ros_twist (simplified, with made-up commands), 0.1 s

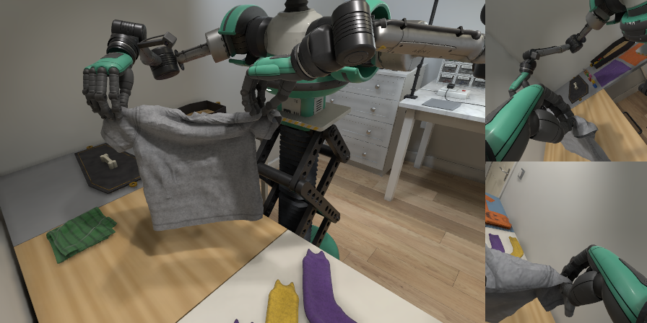R 577 -32 1143, 30 28 -91, 67 62 41, 0, tips 16 43 122, 20 57 125, 4 58 124, -13 53 122, -27 56 110. L 371 180 1143, 1 -37 -93, -3 93 -37, 0, tips 15 -44 122, 22 -57 126, 4 -54 124, -12 -51 122, -28 -53 109. Base. Camera 770 538 1330, -59 -63 -50, -71 70 -5

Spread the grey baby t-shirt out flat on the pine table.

right_twist: {linear: {x: 0.000, y: 0.000, z: 0.000}, angular: {x: 0.00, y: 0.00, z: 0.00}}
right_gripper: {position: 0.000}
right_thumb: {thumb_x: 0.000, thumb_y: 0.000, thumb_z: 0.000}
right_index: {index_x: 0.000, index_y: 0.000, index_z: 0.000}
right_middle: {middle_x: 0.000, middle_y: 0.000, middle_z: 0.000}
right_ring: {ring_x: 0.000, ring_y: 0.000, ring_z: 0.000}
right_little: {little_x: 0.000, little_y: 0.000, little_z: 0.000}
left_twist: {linear: {x: 0.000, y: 0.000, z: 0.000}, angular: {x: 0.00, y: 0.00, z: 0.00}}
left_gripper: {position: 0.000}
left_thumb: {thumb_x: 0.000, thumb_y: 0.000, thumb_z: 0.000}
left_index: {index_x: 0.000, index_y: 0.000, index_z: 0.000}
left_middle: {middle_x: 0.000, middle_y: 0.000, middle_z: 0.000}
left_ring: {ring_x: 0.000, ring_y: 0.000, ring_z: 0.000}
left_little: {little_x: 0.000, little_y: 0.000, little_z: 0.000}
cmd_vel: {linear: {x: -0.001, y: 0.008}, angular: {z: 0.01}}
